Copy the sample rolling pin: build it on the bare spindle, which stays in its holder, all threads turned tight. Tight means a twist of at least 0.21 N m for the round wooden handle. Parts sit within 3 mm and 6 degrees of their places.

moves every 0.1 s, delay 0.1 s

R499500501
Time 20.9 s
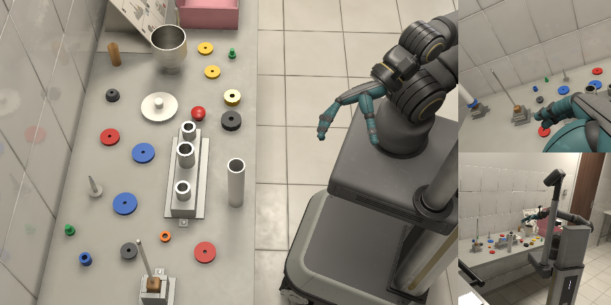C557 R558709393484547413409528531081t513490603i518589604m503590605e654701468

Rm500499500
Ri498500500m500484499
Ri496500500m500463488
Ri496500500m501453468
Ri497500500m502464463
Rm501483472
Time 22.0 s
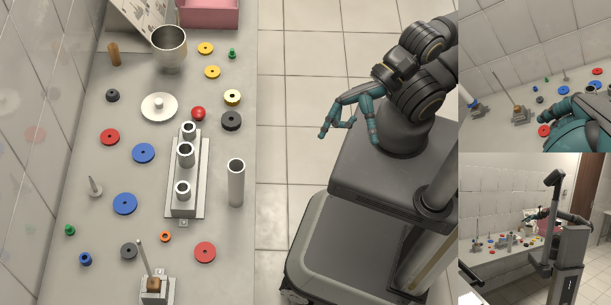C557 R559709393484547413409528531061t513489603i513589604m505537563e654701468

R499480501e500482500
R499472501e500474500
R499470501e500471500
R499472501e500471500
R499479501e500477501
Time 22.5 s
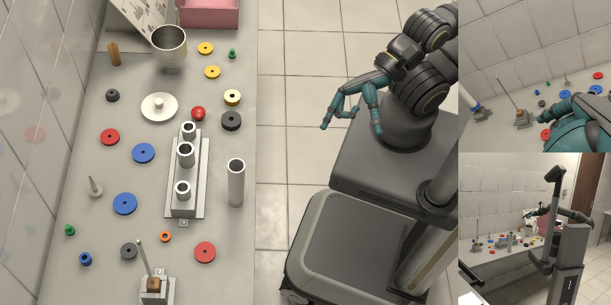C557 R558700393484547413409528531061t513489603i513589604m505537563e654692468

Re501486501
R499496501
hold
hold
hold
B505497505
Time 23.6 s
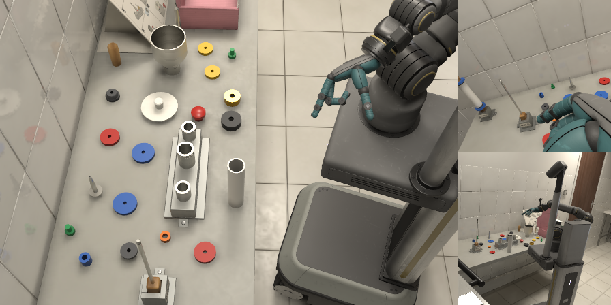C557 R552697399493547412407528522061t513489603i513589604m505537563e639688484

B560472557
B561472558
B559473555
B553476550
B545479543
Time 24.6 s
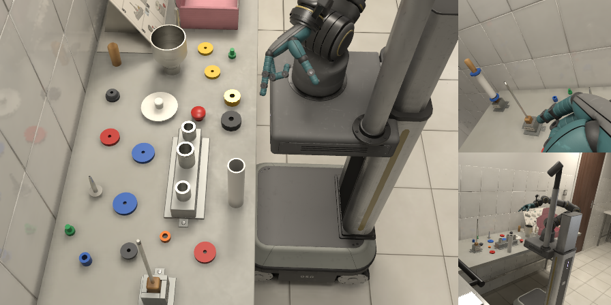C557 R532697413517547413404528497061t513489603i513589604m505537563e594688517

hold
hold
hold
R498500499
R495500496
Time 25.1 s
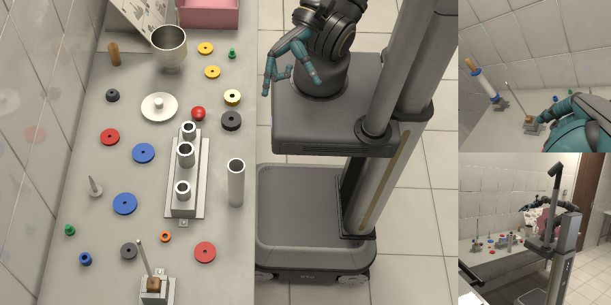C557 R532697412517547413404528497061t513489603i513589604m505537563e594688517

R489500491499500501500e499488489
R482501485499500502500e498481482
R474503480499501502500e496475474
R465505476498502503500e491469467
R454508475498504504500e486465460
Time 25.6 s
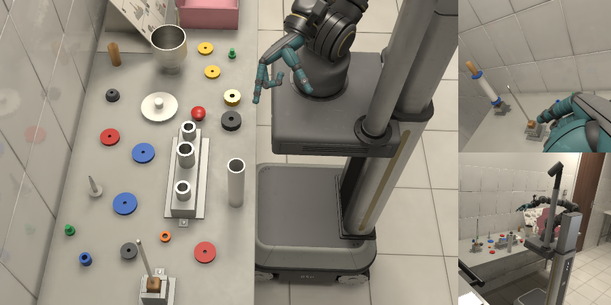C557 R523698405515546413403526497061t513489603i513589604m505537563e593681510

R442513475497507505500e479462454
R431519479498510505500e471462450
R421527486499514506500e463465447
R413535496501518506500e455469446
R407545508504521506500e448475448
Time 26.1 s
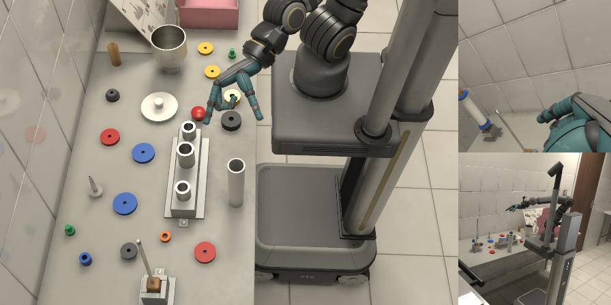C557 R494707398497546411402518512061t513489603i513589604m505537563e581666490

R406553522507525506500e441481451
R409562535510527505500e437488456
R416568547513528503500
R427571556515528501500
R440571561517526499500
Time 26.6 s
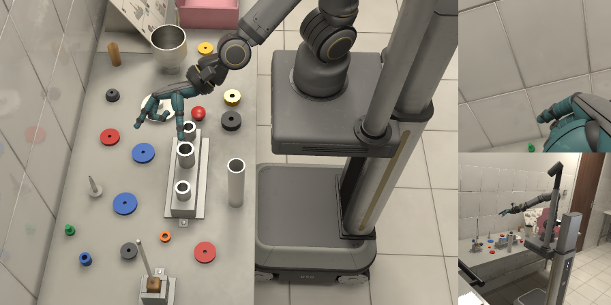C557 R462730411469556423411510544061t513489603i513589604m505537563e556661473

R454567562517524497500
R467561558517521496500
R477552551515518496500e459513494
R486540540512514496500
R492527528508509497500
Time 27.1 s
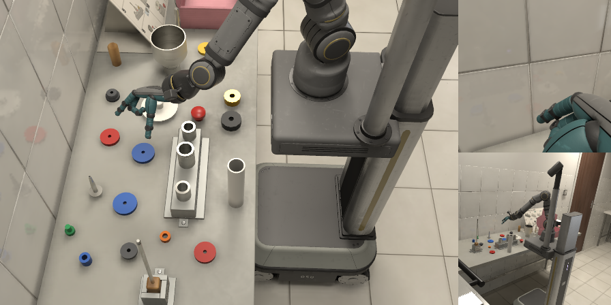C557 R447755434453573450428501569061t513489603i513589604m505537563e537665469

R497514516
R499506507502502499500
hold
hold
hold
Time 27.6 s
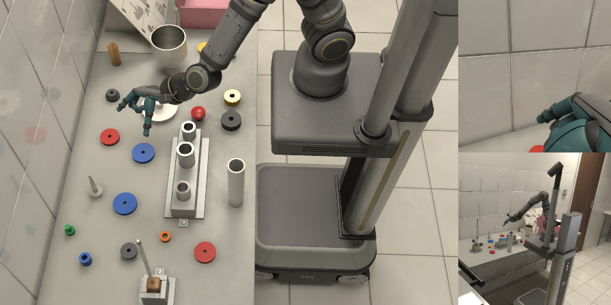C557 R447757437452575454430500571061t513489603i513589604m505537563e534666469

R500506505500497500500t500501500i500499500
R500513510500493500500t500505501i500496501
R501523518500487500500i500495501
R501530525500483500500t500506502i500494502
R503535530500480500500t500502501i500498501
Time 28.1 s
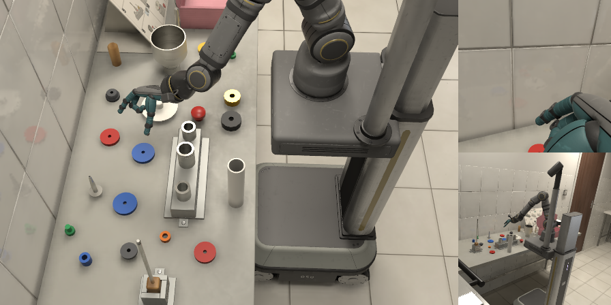C557 R447765442459575448421499561053t513495605i513583606m505537563e531668471

R504536534499479500500t500501500
R505534535499478500500
R505531536499477500500
R505528536500478500500
R504524535500479500500
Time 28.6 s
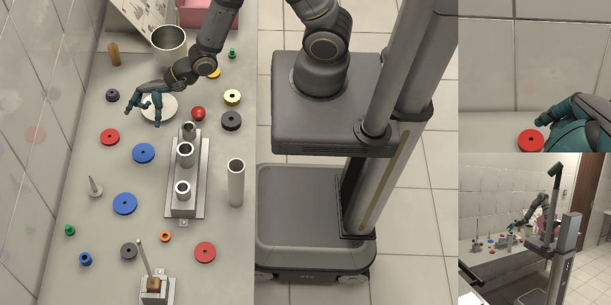C557 R449777455474575439408500538052t513495604i513583606m505537563e521675487

R504520531500483500500
R503514525500486500500
R503509516
hold
hold
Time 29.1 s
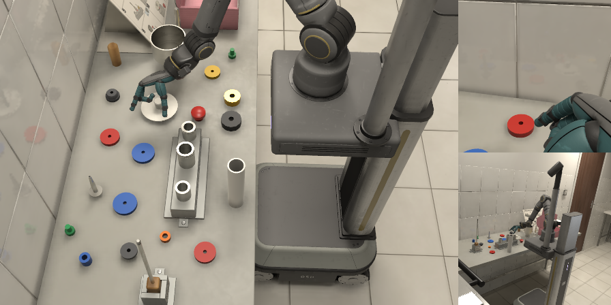C557 R451783464485575435402500522053t513495604i513583606m505537563e519680499

hold
hold
R498506492
R496514483
R493523473
R492528468
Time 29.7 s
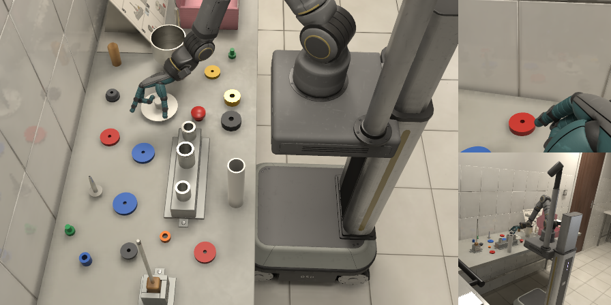C557 R450785461485574435402500522053t513495604i513583606m505537563e515683498

R492529467
R493528468
R494525473
R495521477
R496518482
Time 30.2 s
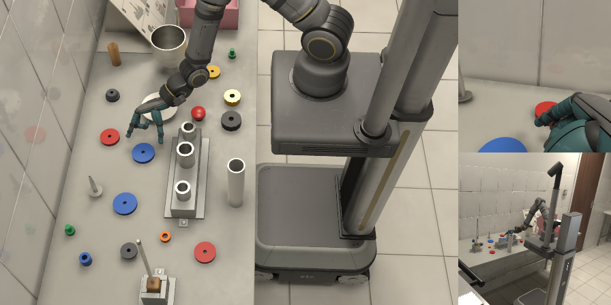C557 R447796449486575435402500521053t513495604i513583606m505537563e506692492

R497516485
R498511490
hold
hold
hold
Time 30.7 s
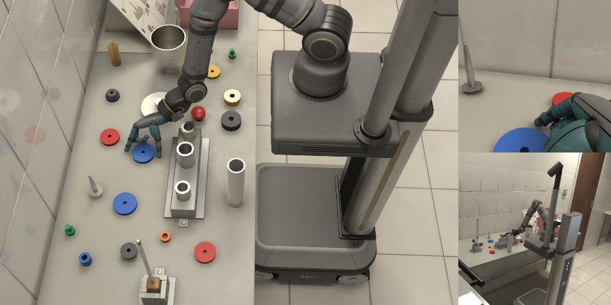C557 R446801444485575435402500522053t514495604i513583606m505537563e503696489

Rt499504500
Rt499506500i500497500
R500500500500500500500
Rt498506500
Rt498506500i499497499
Rt498506500i499496500
Rt498506500i499495500
Rt498506500i499494500
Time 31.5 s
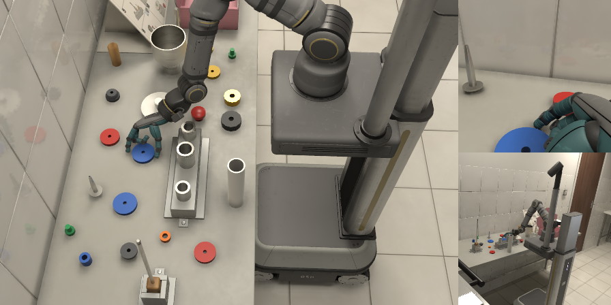C557 R446801444486575435402500522043t514503604i513579605m505537563e503696489

Ri500495500
Rt499505500i500495500
Rt499505500i500494500
hold
Rt499502500i500496500
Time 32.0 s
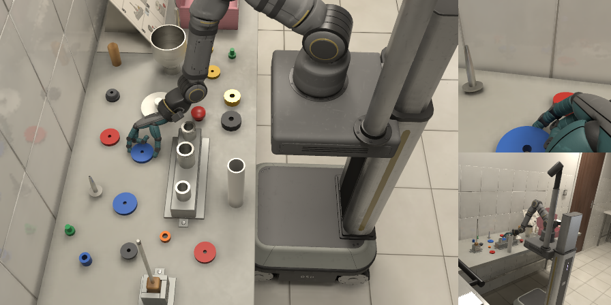C557 R446801444485575435402500522037t514506604i513574605m505537563e503696489

Rt499507500i500492500m501500498
Rt499511500i500488500m501500497
hold
R500499500t499513499i500488500m500500497
R500491499m500500497
R501480497
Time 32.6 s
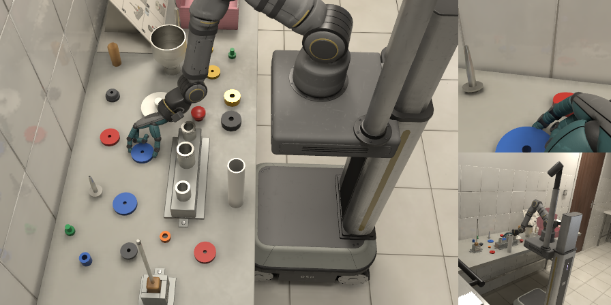C557 R446801443486575435402500522035t514507604i513573605m506537558e503695489

R502470492m500500497
R505465485
R509463474
R512460463i501487500m500500498
R515458456500501500500
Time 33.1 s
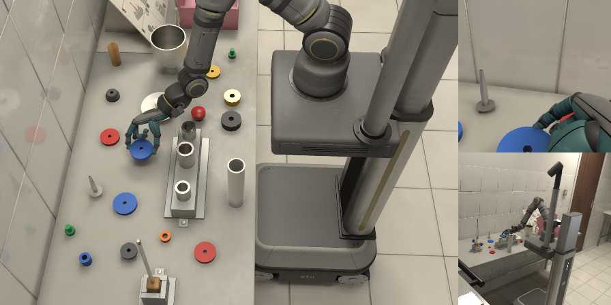C557 R448787436485575435402500522035t513508604i512574605m506537555e510684484

R516456452
R517455450m500501498
R517454449500501500500
R517455449
R517455449
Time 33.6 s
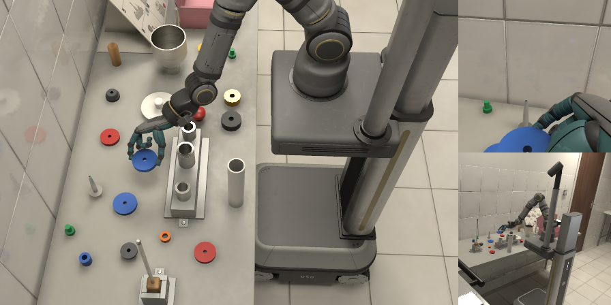C557 R455770416484575436403500523036t513507604i513573605m506538553e523672471

R516455449500501500500
R516454449
R516454449
R517454449499501500500
R517454449
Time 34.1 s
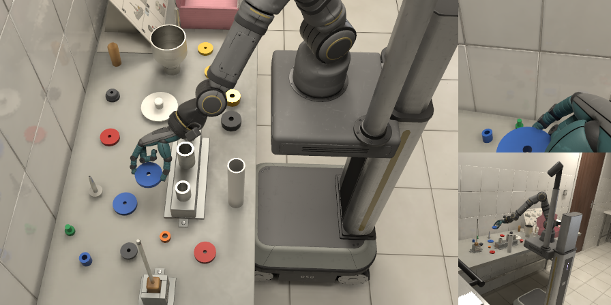C557 R461752396483575436403499524036t513507604i513573605m506538552e537667462

R517454449
R517454449500501499500
R517455450500501499500
R518455450500501499500
R518456450
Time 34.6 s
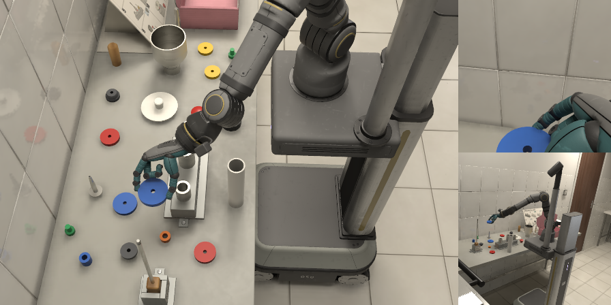C557 R468733375482575436403499526036t513507604i513573605m506538552e542666458

R518455450
R517455450500501500500
R516455449
R513458450499502500500
R501471454
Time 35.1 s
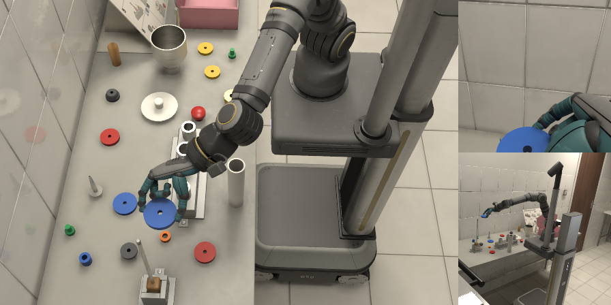C557 R475715354481575436404499527036t513507604i513573605m506538552e540670450

R487487462499502500500
R472510481
R466526500
R467532513499501500500
R474528516
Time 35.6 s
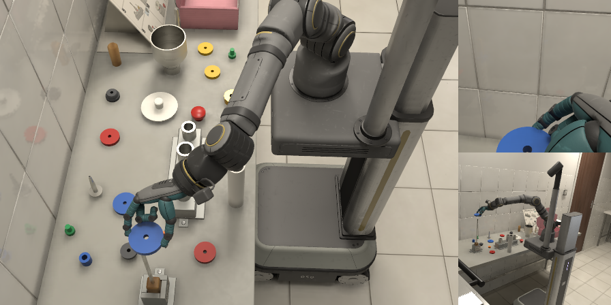C557 R466718346480575436404500529036t513507604i513573605m506538552e533678442

R484518511t502512499
R493509506
hold
R499500502
Rt500512499
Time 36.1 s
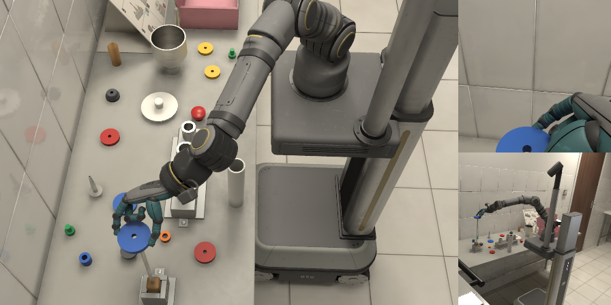C557 R462723349480574436404500529036t515508604i513573605m506538552e531678443

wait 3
R500499502
hold
R499498502
Rt499511499
hold
hold
R501501501
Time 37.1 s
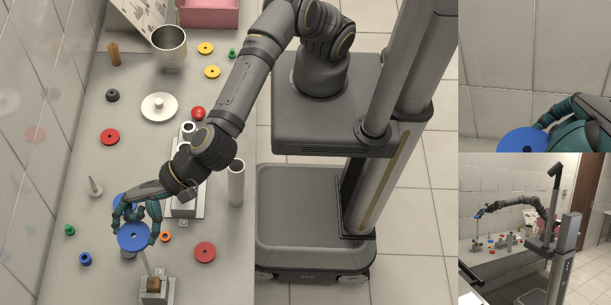C557 R462723349480574436404500529036t514507604i513573606m506538552e531678443

R502502501
R503502500
R503503500
R503504500
R501507501
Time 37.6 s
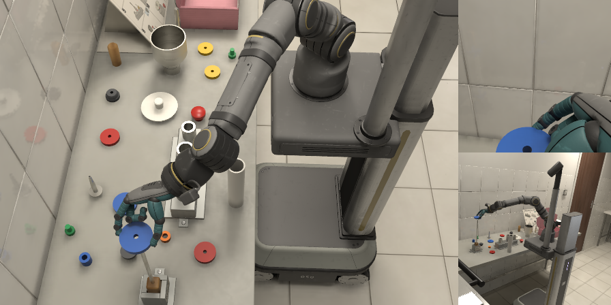C557 R463724349480574436404500529036t513507604i513573606m506538552e532678443

R500508501
R500510502
R500512501
R500514501501500500500
R500511501
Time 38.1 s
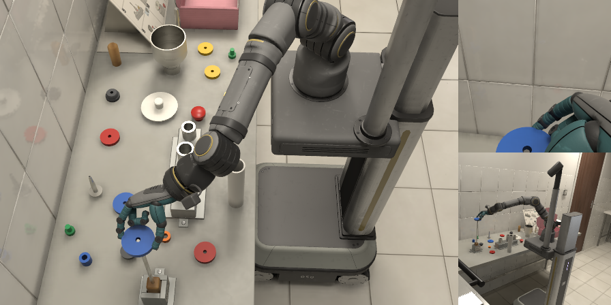C557 R463728349480574436404500529036t513507604i513573606m506538552e532678442

hold
hold
hold
hold
R499509501
R499521501
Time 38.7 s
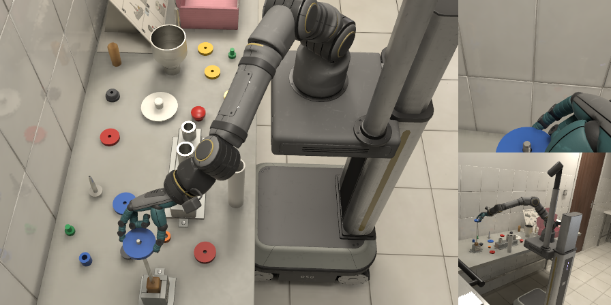C557 R463730349480575437404500529036t513507604i513573606m506538552e531679442

R500537501
R500548501
R500555501
R500559501e500518480
R499560502
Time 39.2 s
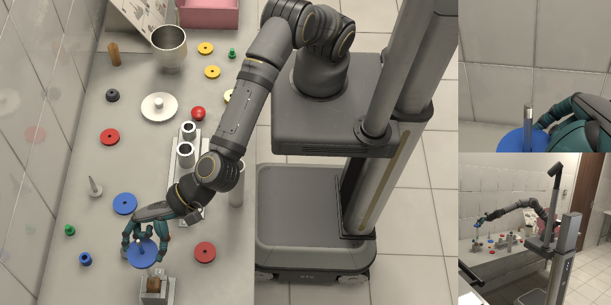C557 R463749349480575437404500529036t513507604i513573606m506538552e530683437

R500560502
R500558502
R500556501
R500549501
R500539501
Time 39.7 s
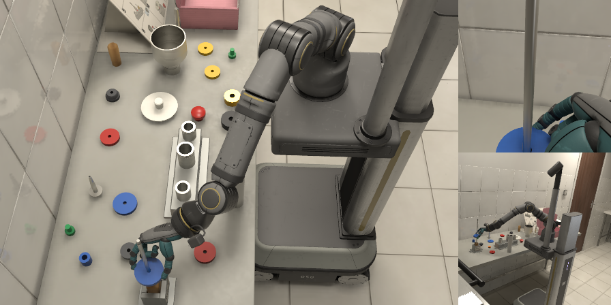C557 R463772349480575437404500529036t513507604i513573606m506538552e529694428

R500528501
R500518502
R500510501
R500504501
hold
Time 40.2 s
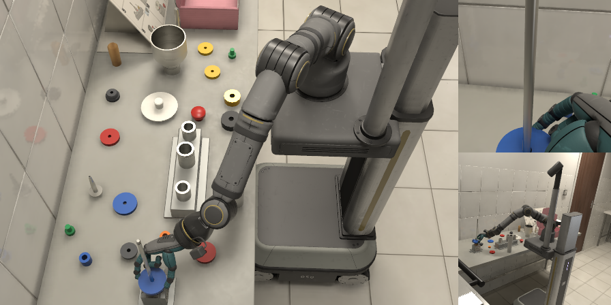C557 R463780349480575437404500529036t513507604i513573606m506538552e529698426

hold
Rt501509500i501491500
R500500501500500501500t500503500i500497500
Rt500499500i500501500
R500500501500499501500t500499500
Rt500498500i500502500
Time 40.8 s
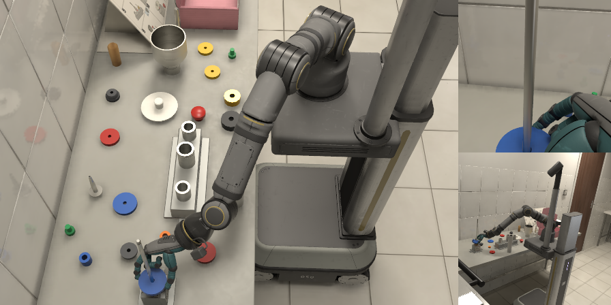C557 R463781349480575437404499529039t514505604i513575605m506538552e529698426

R499499501499500500500t500498500i500502500
R499498501499501499500t500493500i500506500m500500502
R500497503t499491500i500508500m500499505
R503494512i500506500
R506490522m500500505
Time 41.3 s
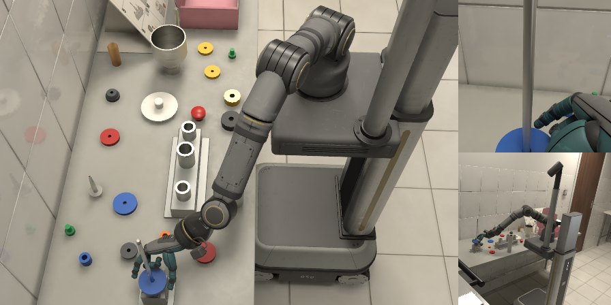C557 R463780350480574436404500530051t513497604i513583605m506537556e529697426

R508485536m500500505
R508483546500501500500
R503485554500504500500m500500503
R498489559500508500500
R491493563500512500500
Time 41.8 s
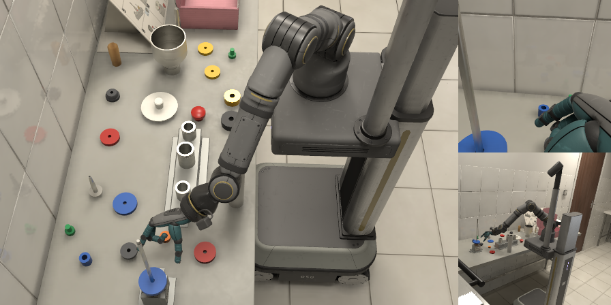C557 R466774367478574437405500533052t513496604i513583606m506537562e532685434

R487495567500513500500
R485497568500514500500
R484497570500514500500
R485497569500514500500
R484497569500514501500
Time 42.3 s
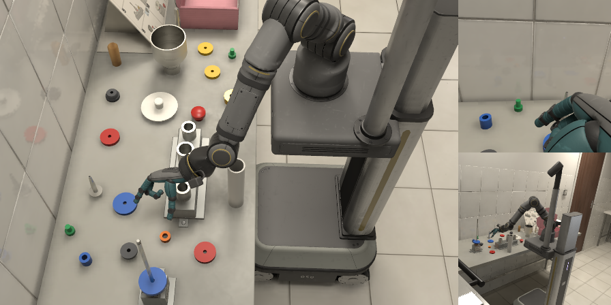C557 R460773394466574442413500550052t513496604i513583606m506537562e532677443

R484497569500514501500
R484498570499514501500
R484497570499514500500
R484497570499514500500
R484498569500515500500e497494515
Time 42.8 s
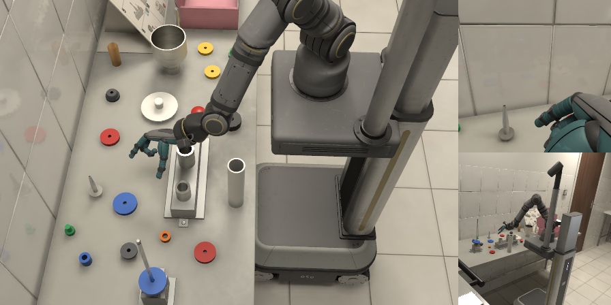C557 R452772424454573449426500567052t513496604i513583606m506537562e530673451

R484500569500515500500e496497513
R484502568500517500500
R483504568500517501500
R482507568500516501500
R481510568500514501500
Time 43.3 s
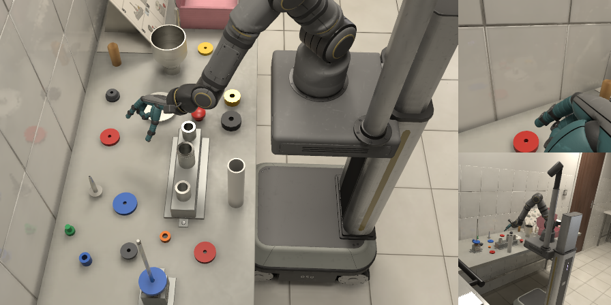C557 R446773449444573459440499580052t513496604i513583606m506537562e527673456

R481513567499513500500
R481516566499512500500
R480519565499512500500
R480522564500512501500
R480524561500513501500
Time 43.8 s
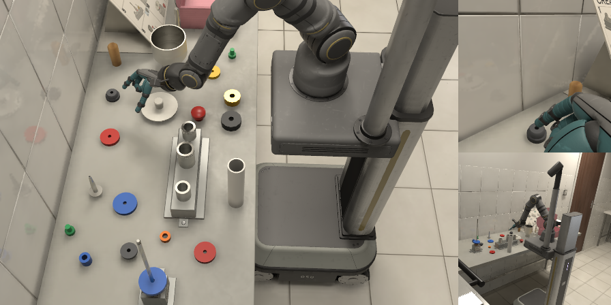C557 R437780478437572470457500590052t513496604i513583606m506537562e517679462

R481524558500513501500
R483521549500511500500
R487516538500508500500
R493510523500505500500
R497505512
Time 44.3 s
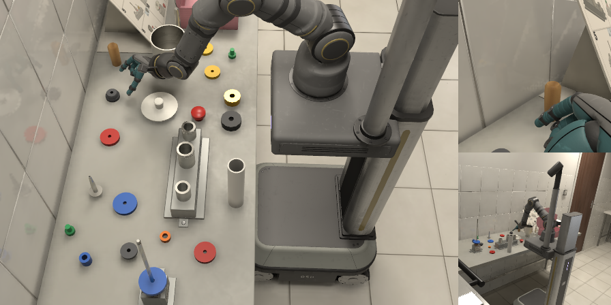C557 R432787494434572478468500595052t513496604i513583606m506537562e508687467

hold
hold
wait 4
R500500499
hold
hold
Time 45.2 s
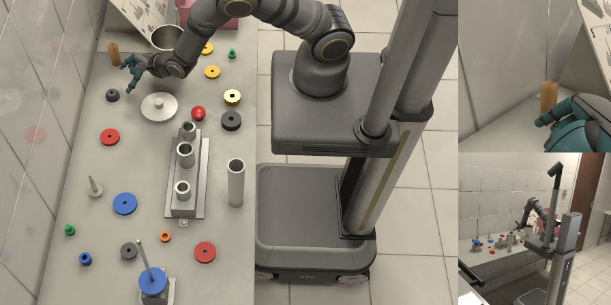C557 R431788495434572478469500595052t513496604i513583606m506537562e507688467

hold
hold
R494506499t500506500i500495500
R489513497i500490500
R483519495
R481522494t500505500i500497500
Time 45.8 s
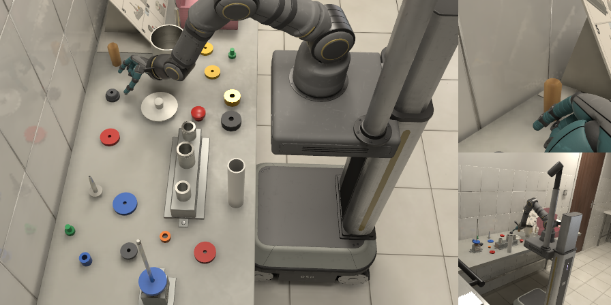C557 R429791494434572478469500595042t513501604i513574606m506537562e505691467

R482521495t500502500
R484519495t500507500i500496500m500500499
R486516496t500501500i500501500m500499500
R488514496t500504500i500497500
R492509498t500499500i500501500m500500501
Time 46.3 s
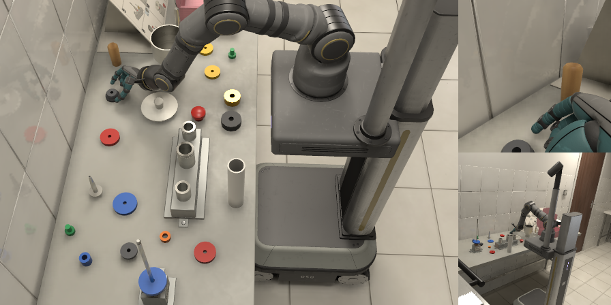C557 R422798492434572478469500595037t513506604i513573606m506536562e501700465

Rt500503500i500497500
R498501500t500507500i500493500m500500498
Rt500499500i500501500m499500500
hold
Rm500500501
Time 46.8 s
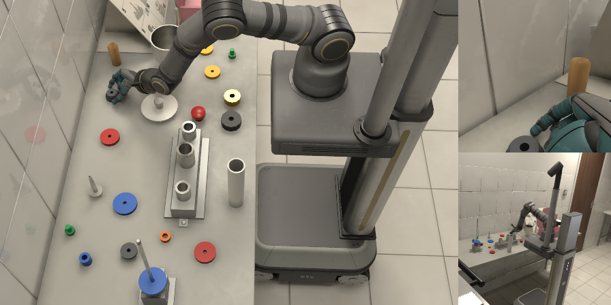C557 R421800492434572478469500595035t513507605i513572606m505537562e500701465

Rt500504500i500498500
Rt500505500i500498500
Ri500498500
Rt500504500i500497500
Rt500504500
hold
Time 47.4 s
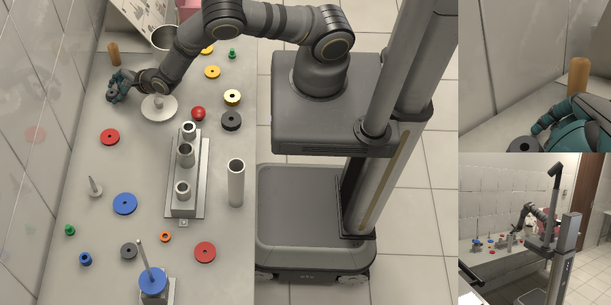C557 R421800492434572478469500595029t513512605i513569606m505537562e500701465

Rt500504500i500497500
Rt500504500i500495500
hold
Rt500504500i500494500
Rt500501499i500496499
